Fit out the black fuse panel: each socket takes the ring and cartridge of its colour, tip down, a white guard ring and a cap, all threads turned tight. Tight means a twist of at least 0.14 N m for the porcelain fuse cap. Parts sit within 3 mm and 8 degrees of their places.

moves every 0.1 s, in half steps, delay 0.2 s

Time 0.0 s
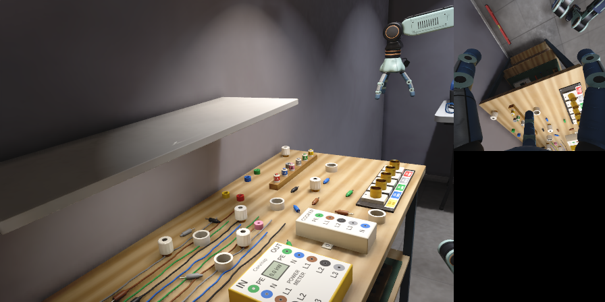C517 R671567617500600500496500400142t500418647i571541647m429541647e741499566

hold
B500501499
B501503498
B502506496
B503509494
B504512491
B505514489
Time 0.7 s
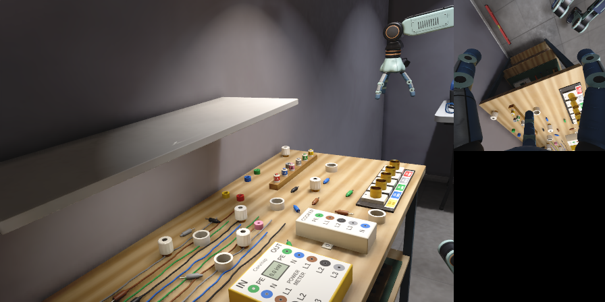C517 R671567617500600500495500400142t500418647i571541647m429541647e740499564

B506517487
B507520485
B508523483
B508525482
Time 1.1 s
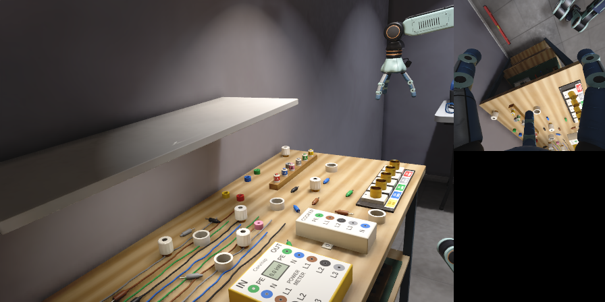C517 R670567614500600500492500400142t500418647i571541647m429541647e739499560

B509527480
B510528478
B511530477
B512533476
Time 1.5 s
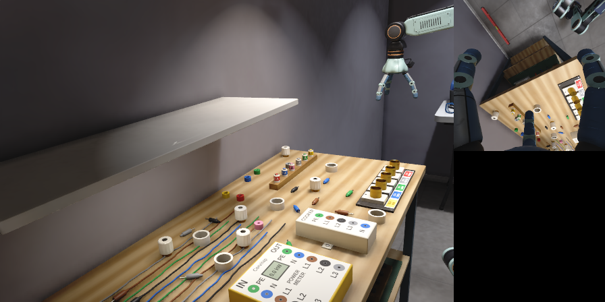C517 R669567607500600500485500401142t500418647i571541647m429541647e733499548

B512534475
B512535473
B513536472
B513538472
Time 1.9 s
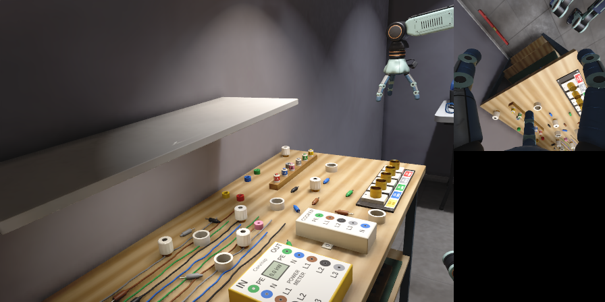C517 R667567601500600500479500402142t500418647i571541647m429541647e729499539

B513539472
B514539471
B514539470
B514538471
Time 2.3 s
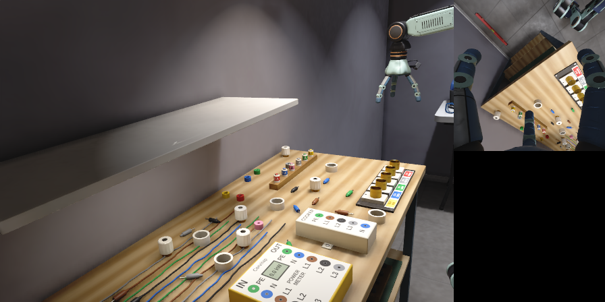C517 R665567592500600500470500405142t500418647i571541647m429541647e718499523

B514539471
B514538471
B513538471
B513537473
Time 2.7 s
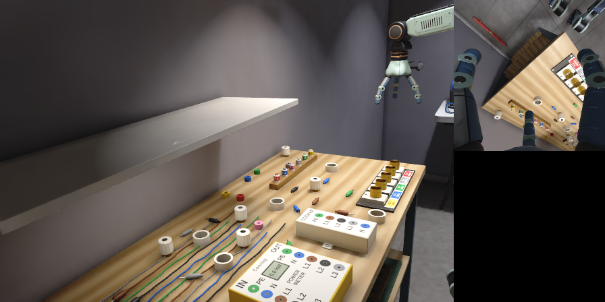C517 R661567584500600500461500408142t500418647i571541647m429541647e708499510

B513536474
B512534474
B512533474
B511532476
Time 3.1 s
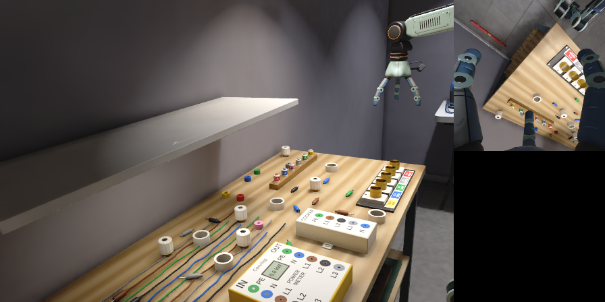C517 R657567577500600500454500411142t500418647i571541647m429541647e698499499

B510530478
B510528479
B509526480
B508524482
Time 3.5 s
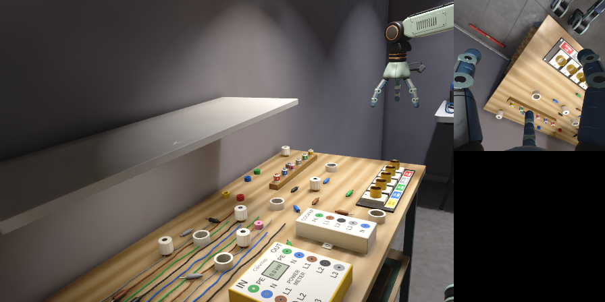C517 R653567571500600500447500415142t500418647i571541647m429541647e689499491

B507522484
B506519486
B506516488
B505513490
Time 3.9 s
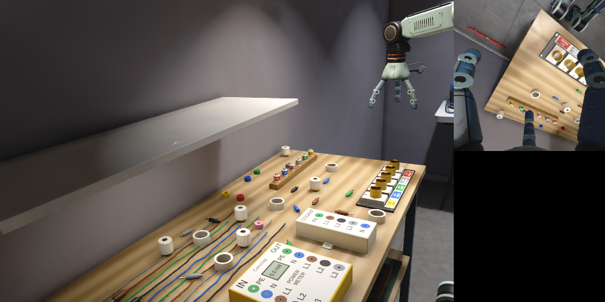C517 R650567567500600500443500418142t500418647i571541647m429541647e683499486

B503510492
B502508494
B502505497
hold
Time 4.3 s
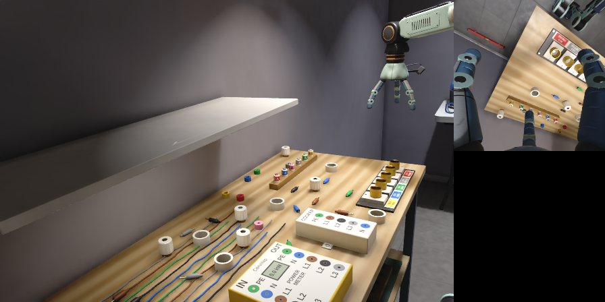C517 R648567564500600500440500420142t500418647i571541647m429541647e678499483

hold
hold
hold
hold
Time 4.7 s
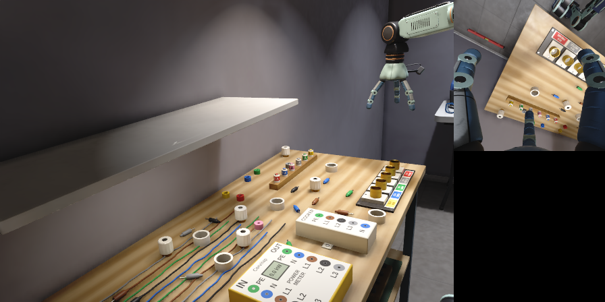C517 R648567564500600500440500420142t500418647i571541647m429541647e678499482

hold
hold
R477508491499506504500t500505500i495497500m505497500
R449516483500512508500t500512500i490494500m510494500
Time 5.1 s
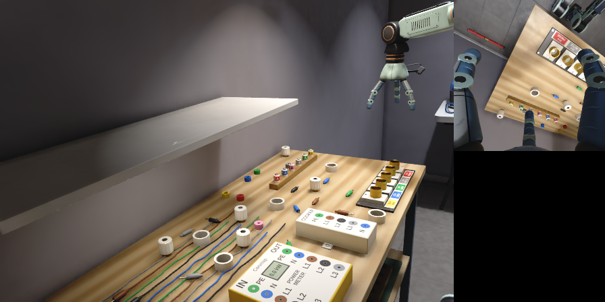C517 R648567564500600500440500420142t500418647i571541647m429541647e678499482

R425524475498518513500t500511500i490494500m510494500
R413528471496524516500t500509499i491495499m509495499
R408530470493526516500t500506500i491495500m509495500
R405530470491526517500t500505500i490495500m510495500
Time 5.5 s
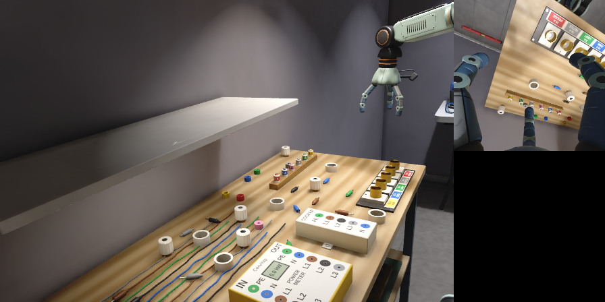C517 R633572559492600499430493429121t500431647i559534647m441534647e676499482

R404530468491526517500t500506500i490494500m510494500
R405530467490528515500t500507500i490494500m510494500
R407530468487530515500t500508500i490494500m510494500
R405530470487530515500t500508500i490494500m510494500
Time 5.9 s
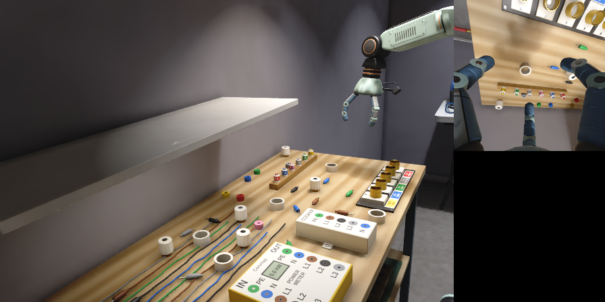C517 R615578553482598496420483442101t500437647i549528647m451528647e673500483

R405530470486528514500t500508500i490494500m510494500
R408530470486528514500t500509500i490494500m510494500
R410528471484530513500t500509500i489494500m511494500
R413526471483530511500t500511500i489494500m511494500
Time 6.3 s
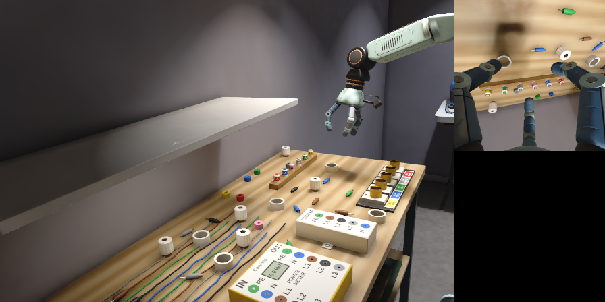C517 R591585545470595491411468466073t500449647i536520647m464520647e666504487

R414528473484530510500t500512500i495497500m505497500
R414530473484530510500t500512500i496497500m504497500
R414526473483528511500t500512500i498499500m502499500
R417526473482528510500t500508498i487493496m513493496
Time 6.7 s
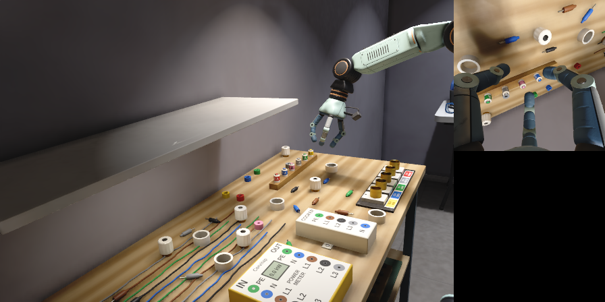C517 R572591539461591488409460491049t500463647i527515647m473515647e658509490

R418526474482528510500t500504500i499500500m501500500
R418526474482530510500
R421526474480528508500
R421526474480528508500
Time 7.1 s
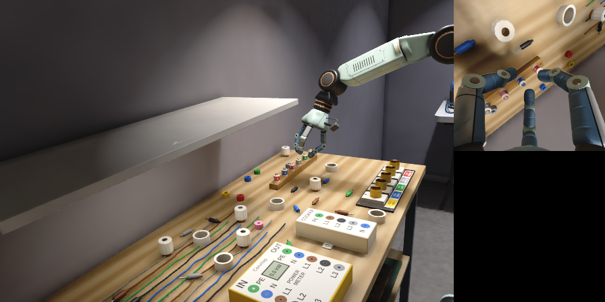C517 R554597533452587485412455517038t500471646i522513646m478513646e649515492

R420526475480528508500
R421524474480528508500
R424524474480528508500
R425524475480528508500
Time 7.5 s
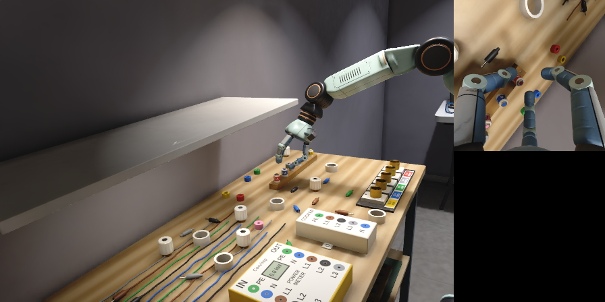C517 R536603527445582483421455541041t500471647i524514647m476514647e640522494

R422524475480528508500
R424524477480526508500
R424526477479526510500
R427528477480524508500
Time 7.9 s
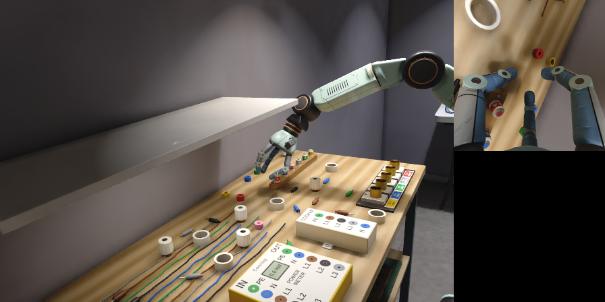C517 R519608522437576483434459563041t500471647i524514647m476514647e631531494

R436530481484518507500
R453528487491510506500
R476516493496506504500
R492504497499502501500
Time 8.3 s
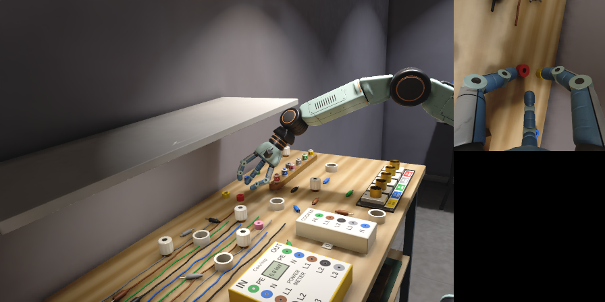C517 R506614518432571484445465576041t500471647i524514647m476514647e624542493

hold
hold
R500510500
R497518500
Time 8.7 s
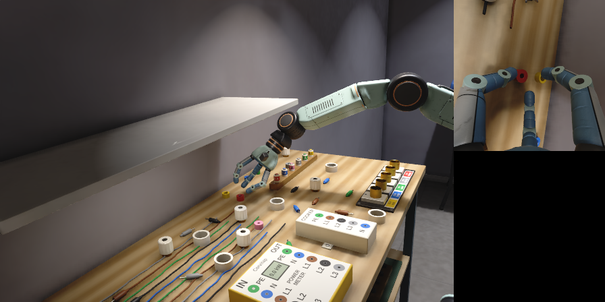C517 R504615517431571484446465576041t500471647i524514647m476514647e623543493

R489524500
R482524496
R482520496
R486514497
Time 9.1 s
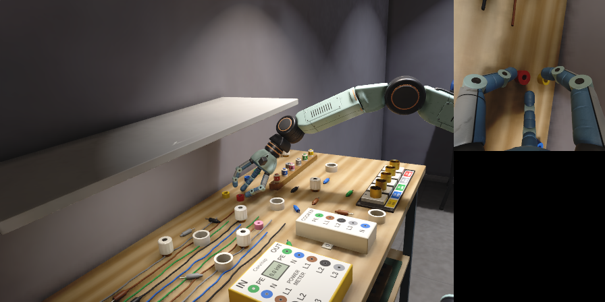C517 R503619517431571484446465576041t500471647i524514647m476514647e622545493

R492508497
R496504499
R497502500
hold
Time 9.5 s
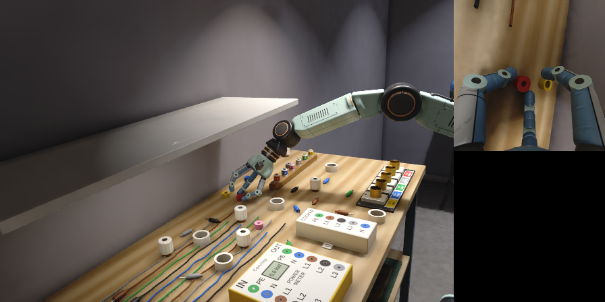C517 R500621516431571484446465576041t500471647i524514647m476514647e619550493

hold
hold
Rt500512500i490494500m510494500
Rt500504499i495497498m505497498
Rt500504500i496498500m504498500
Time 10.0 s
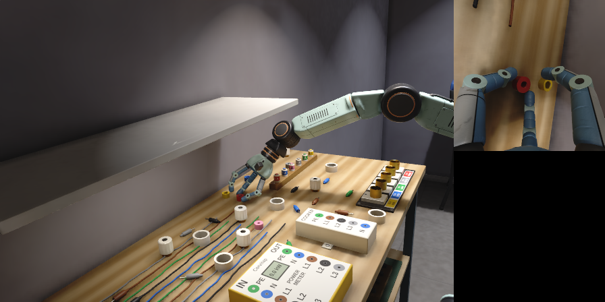C517 R500622516431571484446465576037t500474647i523514647m477513647e619550493

Rt500502499i498499499m502498499
Rt500509498i492495497m508495497
Rt500513495i486492493m515491493
Rt500513494i485491492m517489491
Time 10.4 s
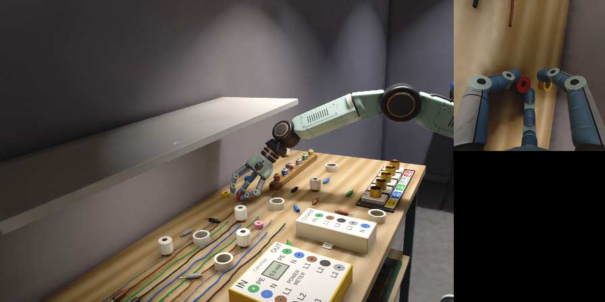C517 R500622517431571484446465576026t500479646i517510646m482512646e619550493

Ri491494495m514487492
R507488501501498499500t500512495m511485492
R521464504503496497500i499499500m508483493
R547454510503492494500
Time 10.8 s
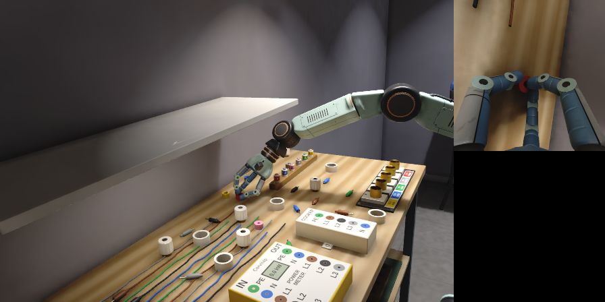C517 R500621516431571484446465576012t500481646i504502639m488514645e619550493

R575466513501486490500
R595478516502484487500
R602486518503482486500t500513494m508483493
R603488519504482487500
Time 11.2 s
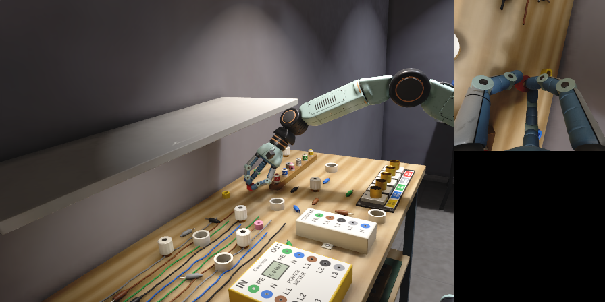C517 R515613519437575479437467570012t500480646i503501639m487513645e628537494

R603490519503482489500m507482493
R605490521500482492500
R602492521500484492500
R603492519499486493500
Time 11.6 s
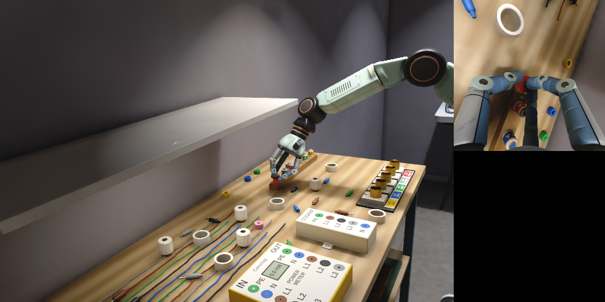C517 R538611523446580473426470561012t500480646i503501639m486513646e639525496

R603490519499486493500
R605490521499486496500
R602492521499486496500t501513494m507482492
R605492521497488497500
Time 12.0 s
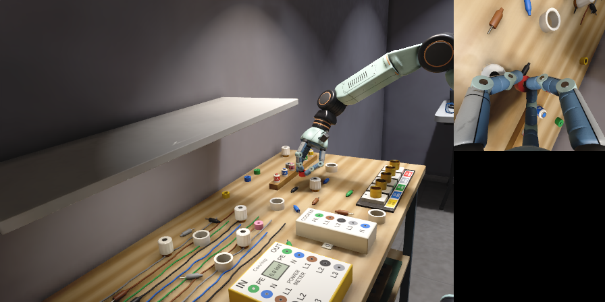C517 R561608527451581468420473553012t500480646i503501639m486513646e649517496

R603490519496490499500
R603490519496492499500
R605492521497492500500
R605492521496494501500
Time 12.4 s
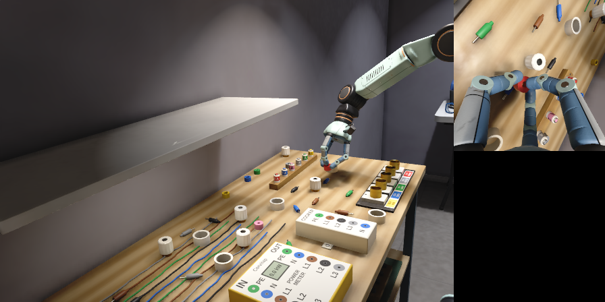C517 R583606531454581463416474548013t500480646i503501639m483511646e659511496

R603492519494496503500
R605492521496498504500
R605490521497500506500
R606490519496502507500
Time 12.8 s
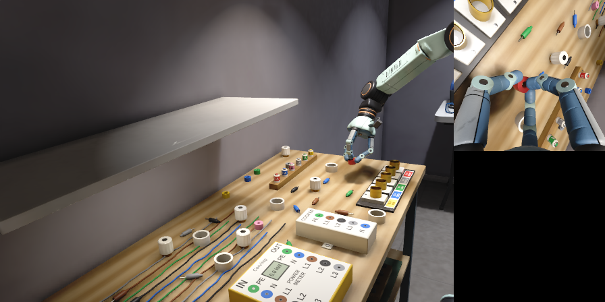C517 R606604535453578459416473546013t500480646i503501639m483511646e668506495

R603492519497504508500
R605496521497506508500
R605500521499508510500
R588510518500508508500
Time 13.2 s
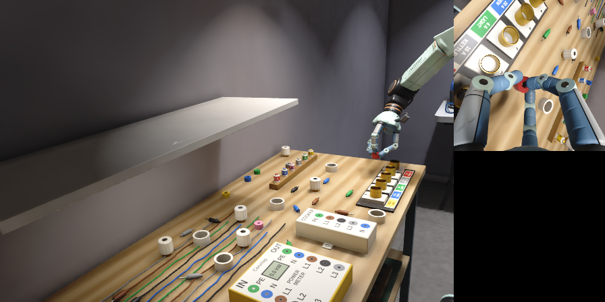C517 R628602538446574459419468550013t500480646i503501639m483511646e676504495

R561524510500504506500
R531526506500502503500
R511514503
hold
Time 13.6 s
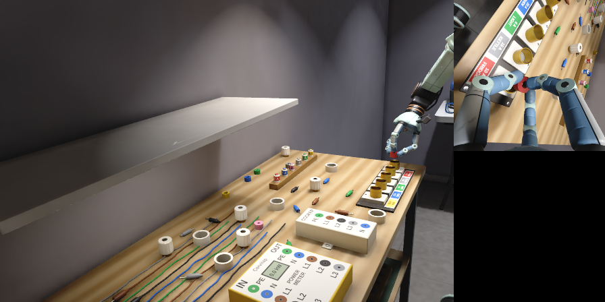C517 R642606541440570462423464553013t500480646i503501639m483511646e680505498

hold
R501502501
R503508503499500499500
R501510504
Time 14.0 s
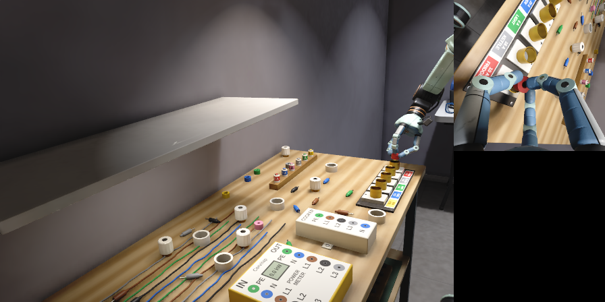C517 R642606541440571462423464553013t500480646i503501639m483511646e680505499

R500512503
R501512501
R500510500
R500510500
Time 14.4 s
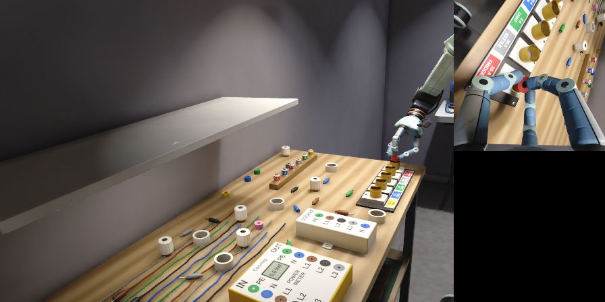C517 R643609541441571461423465553013t500480646i503501639m483511646e680506501

R500510500
hold
R500502500
hold
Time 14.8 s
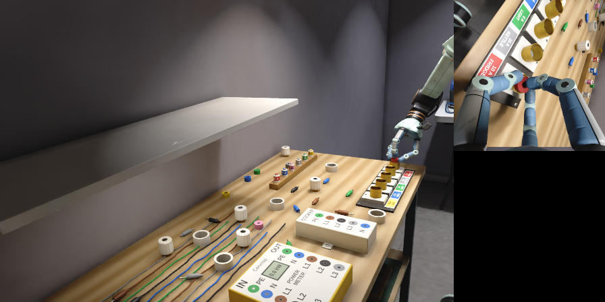C517 R642610542441571461423465553013t500480646i503501639m483511646e680506502

hold
Rt500507497m506493496
Rt500501500m500500501
Rt500498500i502501500m498501500
Rt500496500i504502501m496501500
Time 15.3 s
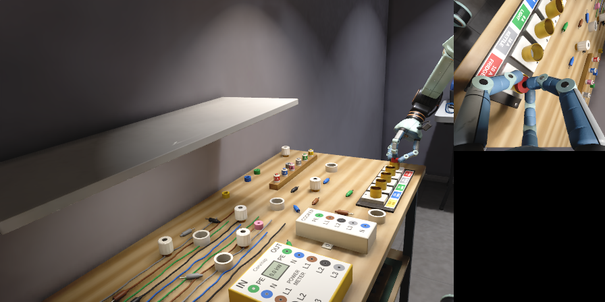C517 R642610541441571461423465553013t500480646i503501639m483512646e680506502

Rt500492500i512507504m492502500
Rt500492500i515509505m491502500
Rt500496500i515509505m491502500
Ri511506504m498500500
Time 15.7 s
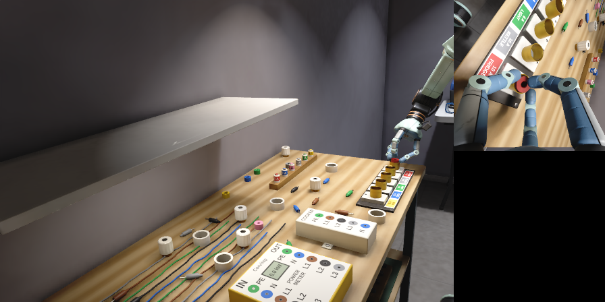C517 R642610541441571461423465553022t500475646i507504640m481514646e680506502

R492488500500500497500i507504503m501499500
R477464500501498496500
R451454495501498493500
R419466490503498489500i501501500
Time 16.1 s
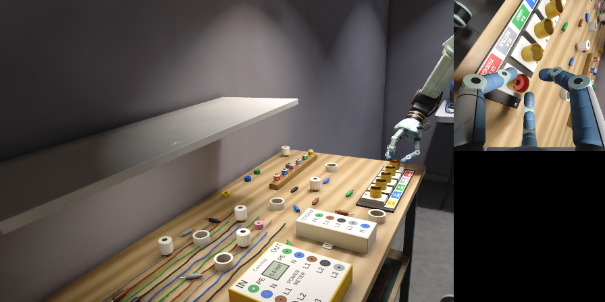C517 R641608542442571461422466553041t500471646i523513646m474515646e679505499

R400482487506498489500
R393492482507500490500
R390498482507502490500
R391504484507504493500
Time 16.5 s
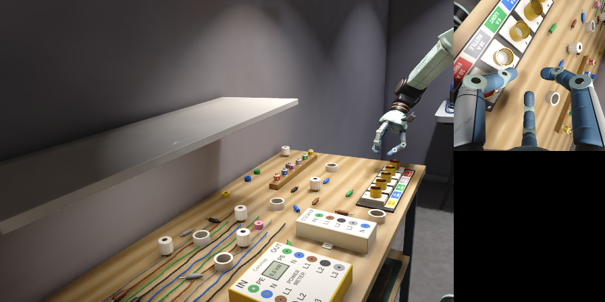C517 R623602540449577463419470550041t500471646i524514646m475514646e674504493

R390508485507506496500
R391508487506510497500
R390508485506512500500
R391508484506512500500
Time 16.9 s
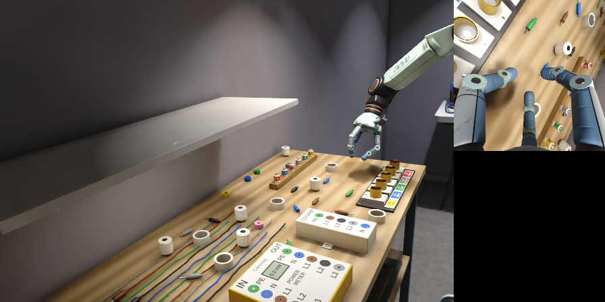C517 R599603536452582468419473552041t500471646i524514646m475514646e666506493

R393508485504514501500
R391508487504516504500
R390508485503518506500
R393508485503520506500
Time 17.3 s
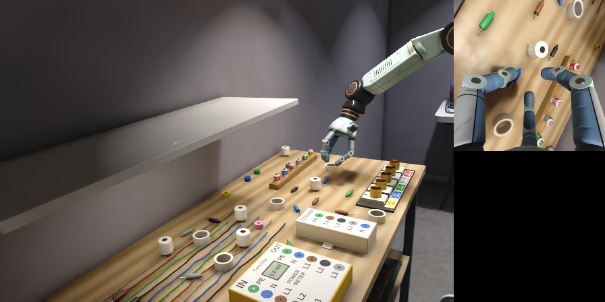C517 R576605533450583476424471558041t500471646i524514646m475514646e657510493

R391510487501522507500
R390510485501522510500
R393510485500522511500
R393508485498522513500
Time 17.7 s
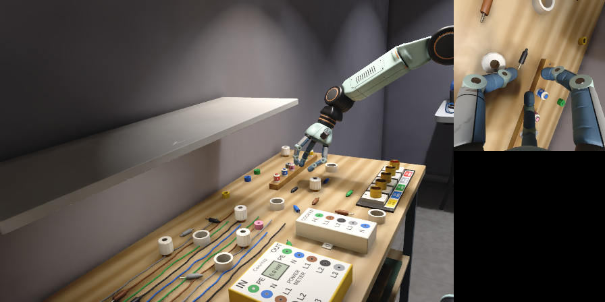C517 R552607530444582485434468568041t500471646i524514646m475514646e647516493

R393510488497522514500
R391512489496524516500
R393514491494524517500
R391516492496524518500
